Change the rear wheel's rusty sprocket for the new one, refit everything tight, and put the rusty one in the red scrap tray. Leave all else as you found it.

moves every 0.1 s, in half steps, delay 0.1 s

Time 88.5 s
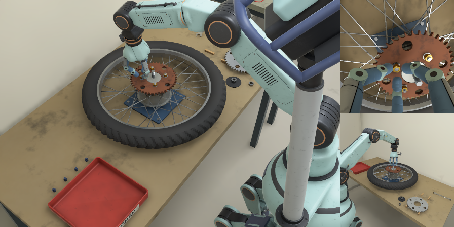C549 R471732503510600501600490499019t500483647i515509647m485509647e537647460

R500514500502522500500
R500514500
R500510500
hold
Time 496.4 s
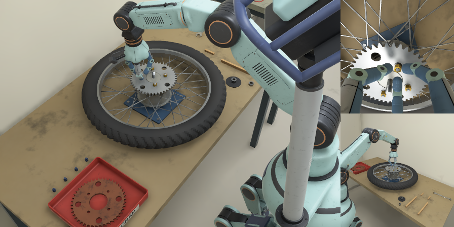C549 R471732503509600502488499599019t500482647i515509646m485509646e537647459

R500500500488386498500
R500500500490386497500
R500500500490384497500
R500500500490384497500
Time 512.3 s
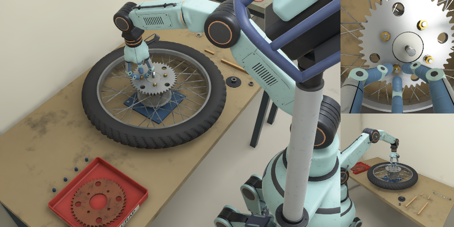C549 R471733503510600501517500401019t500483647i516509646m485509647e537647460

R500514500
R500510500
hold
hold
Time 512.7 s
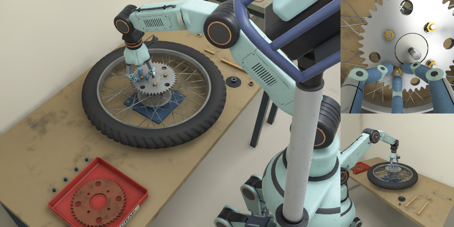C549 R471735503509600502521500402018t500483647i516509646m486508646e537648460

Rm499501501
Rm498501501
Rt500505500i496498500m503498501
hold
Rt500505500
Rt500500499i496498500m504498500
Ri496498500m502499500
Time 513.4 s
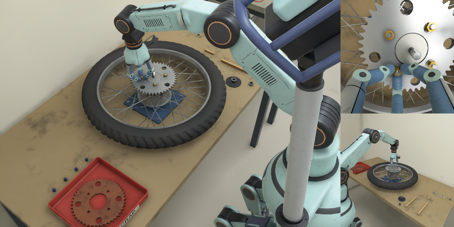C549 R471735503509600502521500402012t500486647i512507646m489507647e537648460

Rt500503499i498499499m502499499
Rt500508498i495497497m505497497
Rt500510496i491495494m509495495
R500504500500508500500
R500502500504548499500
R502502500508590501500
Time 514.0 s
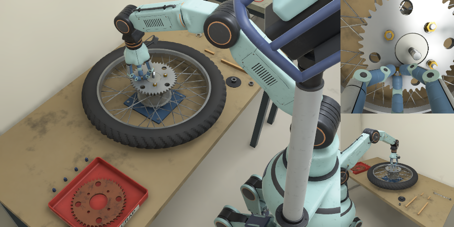C549 R471735503509600501519500402008t500488647i511506646m490506646e537648460

R502502500510608503500m508494495
R502502500510612503500
R500502498510612503500
R500502498510614501500
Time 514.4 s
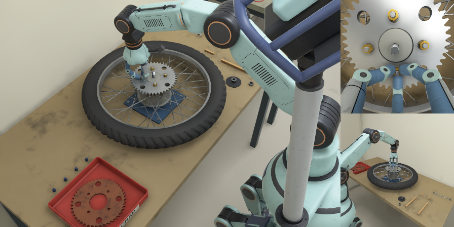C549 R471736503509600502447506415008t500488646i511506646m490506646e537648460

R502502498510612501500
R502502500510610503500
R502502498510614503500
R500502498510614503500
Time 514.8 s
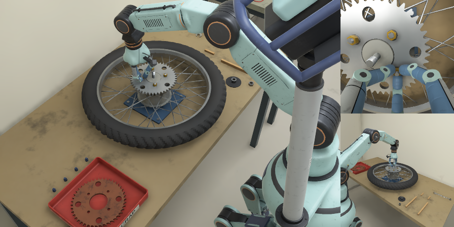C549 R471736503509600502402509484008t500488647i511506645m490506646e537648460

R500502498510614503500
R500502498510612503500
R500502500510612501500i493496496m508493495
R500502500510612501500
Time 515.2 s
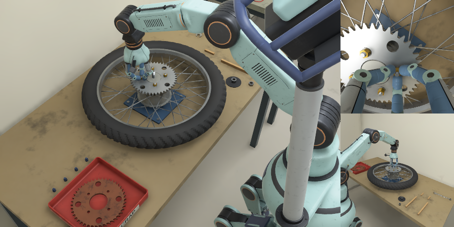C549 R471736503509600502424506565008t500488646i510506645m489507646e537648460

R500502498510612503500
R500502498510612503500
R500502500512612502500
R500502500510604503500
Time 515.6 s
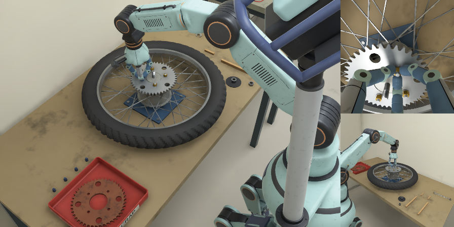C549 R471736503509600501499499600008t500489646i511507645m489507646e537648460

R500502500506564501500
R500502500502522500500
R498502500502504500500t500506498i491494496m509493495
hold
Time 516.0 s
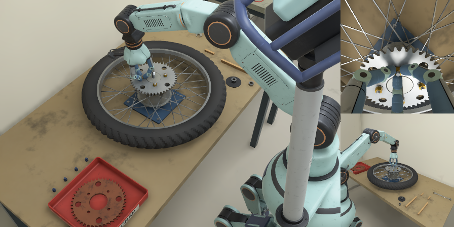C549 R471736503509600501547495588008t500489646i511507646m490506646e537648460

hold
R500504500504542501500t500507497i489493494m511492493
R500504500508584501500t500512494i483489489m517488488
R500504502510600501500t500513493i482489487m518488487
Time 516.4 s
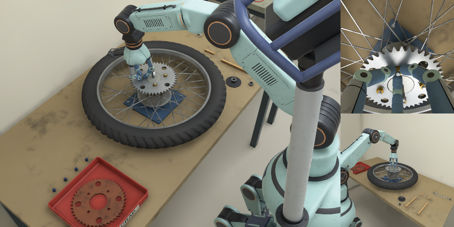C549 R471735503509600501558493581008t500489646i512507646m490507646e537648460

R498504502510602503500i481490487m517488488
R500504502510604503500
R500504502508594501500
R500504502506558501500i480492488m515486488
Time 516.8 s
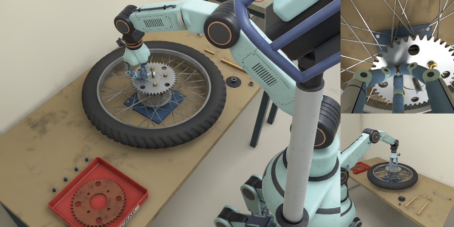C549 R471735503509600501598491517007t500489646i512505646m492507646e537648460

R500504502504522499500
Ri478494488m513484489
hold
Rt500510495i484494491m511490492
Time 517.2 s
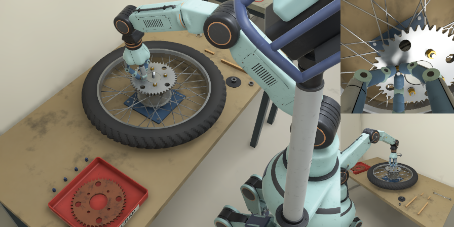C549 R471735503509600502599491490007t500489646i513504646m493508645e537648460

Rt500503499i494498498m504496498
Rt500499500i501500500m500501500
Rt500497500i503501500m498502500
Rt500496500i503501499m498502499
Rm498501499
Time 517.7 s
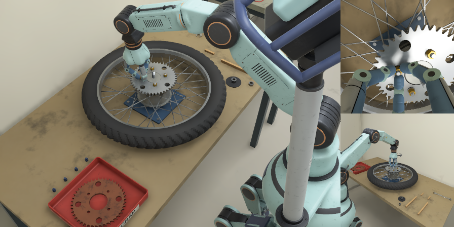C549 R471735503509600502599491490011t500488646i515506647m491509646e537648460

hold
Rt500497501i500499500
Rt500496501i499499500
hold
Rt500496502
hold
Rt500496502
R500500502t500496502
R500490502
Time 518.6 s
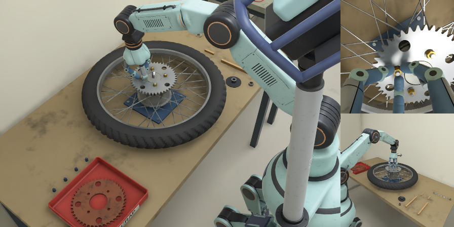C549 R471736503510600502599491490014t500486645i516505646m489510645e537648460

R500478500t500496502
R500472500t500499501i500501501m498500501
R500474500t500501500i500502501m497499501
R500484500t500501499i500503500m497499501
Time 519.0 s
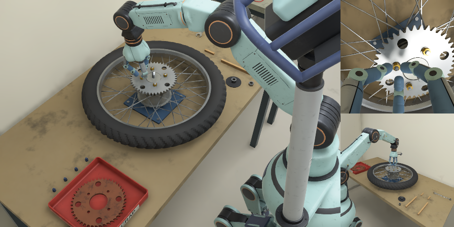C549 R471731503510600502599491490017t500482647i516506646m488510645e537647459

Ri500502500m497499501
hold
hold
R525494507500502502500t500493500i505504500m494503500
R552488515498504502500t500491500i507505500m492504500
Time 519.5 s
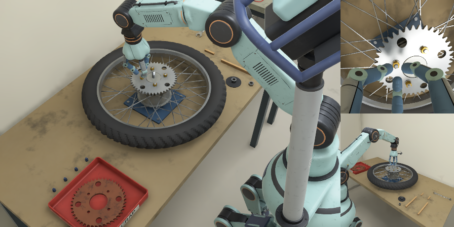C549 R471730503510600502599491491019t500483646i515508646m485509647e538646459

R576482522498508502500
R588480525501508504500m496502500
R598482527501510504500
R607488528500512502500
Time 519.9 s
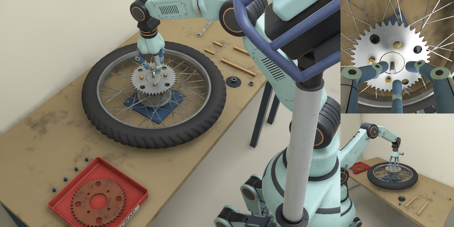C549 R486726507507600501599493486035t500474646i522513646m478512646e548636459

R607494530500514502500
R607498530501514504500
R607500530500514502500
R605500529500516502500
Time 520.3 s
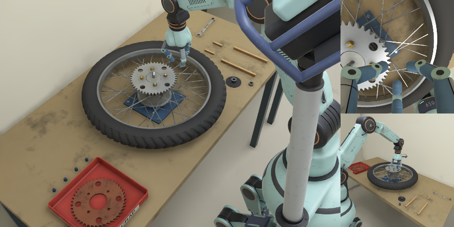C549 R509725514504600501597497476036t500474646i522513646m478513646e562626457

R605500529498516502500
R607500530498518502500
R607500530500520502500
R603508529500520502500
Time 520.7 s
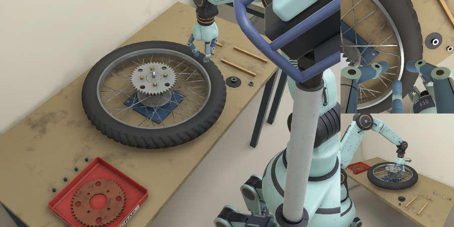C549 R533725521501600500593499464036t500474646i522513646m478513646e572621456

R592534526500518502500
R576562522500516500500
R557580517500514498500
R544586512502510498500
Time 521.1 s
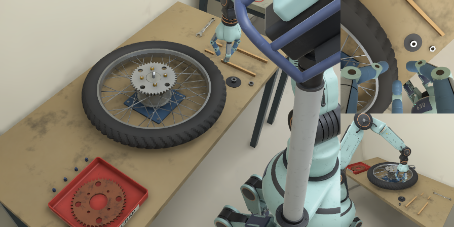C549 R553732527499600500587501451036t500474646i522513646m478513646e578621459

R536582509502508500500
R532570510500508500500
R527560509500508500500
R521550505
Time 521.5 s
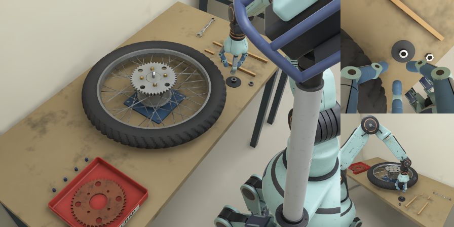C549 R561750529500600499583500444036t500474646i522513646m478513646e577626469

R512540502502502500500
R506530501
R502516500
R500504500
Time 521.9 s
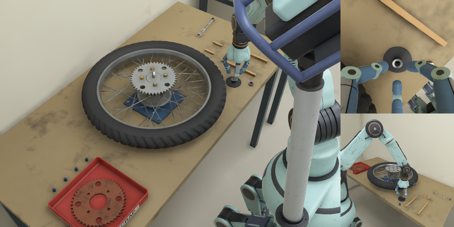C549 R565759530500600500582500442036t500474646i522513646m478513646e577631474

hold
hold
R500510500
R500522500
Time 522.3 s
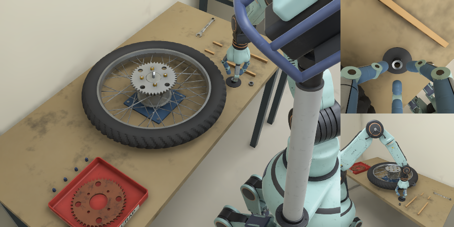C549 R565760530500600500582501442036t500474646i522513646m478513646e577631475

R500528502
R500526502
R500520500
R500514500
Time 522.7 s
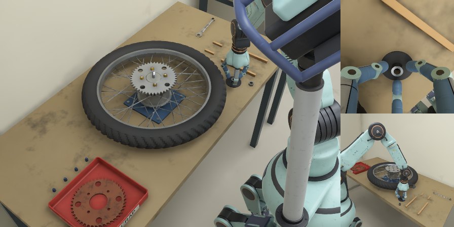C549 R565765530500600500582500442036t500474646i522513646m478513646e576634478

R500508500
hold
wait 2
Rt500504500i496498500m504498500
hold
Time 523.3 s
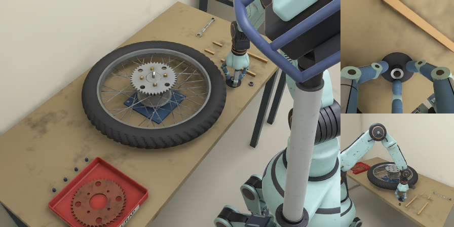C549 R565767530500600500582500442036t500474646i522513646m478513646e575635479

Ri496498500m504498500
Rt500504500i496498500m504498500
Ri496498500m504498500
Rt500504500i496498500m504498500
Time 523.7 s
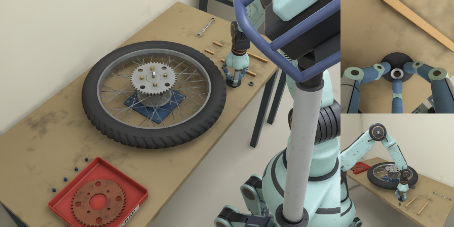C549 R565767530500600500582500442027t500478646i518511646m482510647e575635479

Rt500504500i496497500m504498500
Rt500504500i496497500m504497500
Rt500500501i500499500m501500500
Rt500504498i494496496m506496496
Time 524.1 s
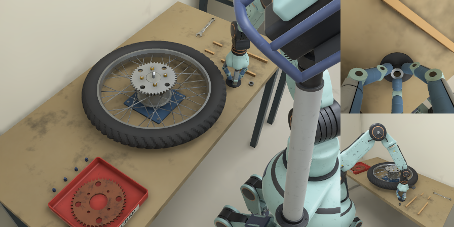C549 R565767530500600500582500442018t500482647i515509647m485508647e575635479

Rt500509495i488493492m512493492
Rt500513493i483491490m516491490
Rt500512494i485492491
Rm514492492
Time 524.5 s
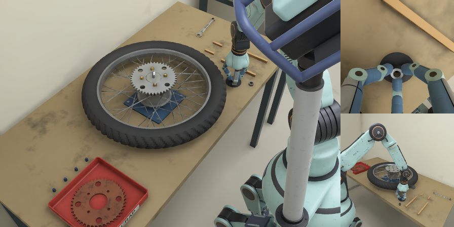C549 R565767530500600500582500442016t500483646i513508646m487507646e575635479

Ri485491492
hold
hold
R498472500
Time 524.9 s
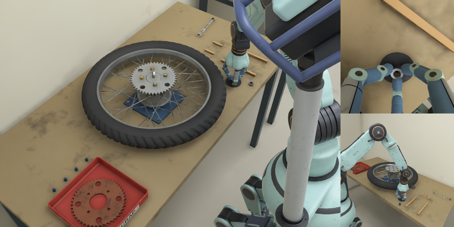C549 R565767530500600500582500442016t500483646i513508646m487507646e575635479

R494442499
R490418497
R485404496
R483394494
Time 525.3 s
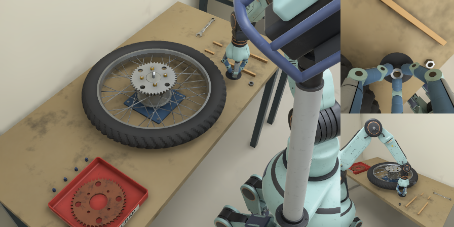C549 R563753530500600501582501442016t500483646i513508646m487507646e577629473

R481392492498498498500
R475392491498496498500
R464400491500494500500
R439422482500488500500
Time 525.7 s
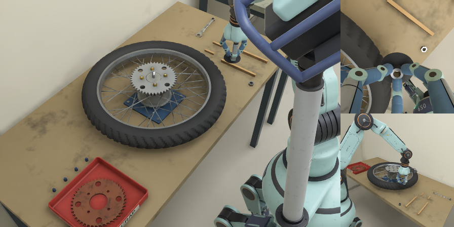C549 R558729528500600500583500444016t500483646i513508646m487507646e579620460

R414452473500482500500
R397478471498480500500
R393496470498478500500
R393504468500478500500
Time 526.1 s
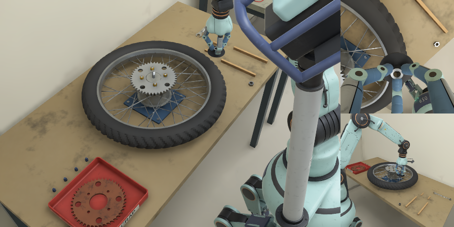C549 R539720522500600500590500456016t500483646i513508646m487507646e577618454

R393504466500480502500
R391504466498480502500i486490491
R393502468500480502500
R397502469500482502500
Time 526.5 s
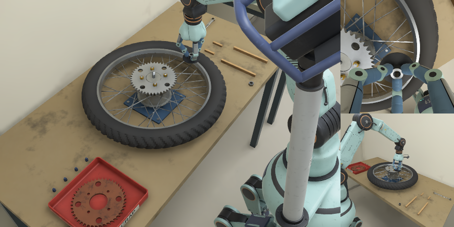C549 R515721515501600500596499471016t500483646i513508646m487507646e568622455

R401502471500486502500
R412504473498488500500
R420502476498488500500
R435502480500492502500
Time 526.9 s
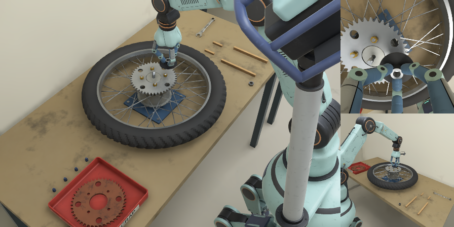C549 R494722508501600500598499482015t500483646i513508646m487507646e558628456

R447502483500494502500
R460504487500494502500
R471504492
R485504496500498500500
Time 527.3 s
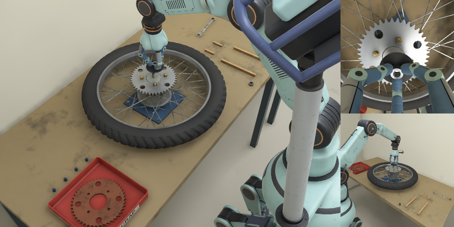C549 R484722505500600500599500487015t500483646i513508646m487507646e551632457

hold
hold
hold
hold
R500506500
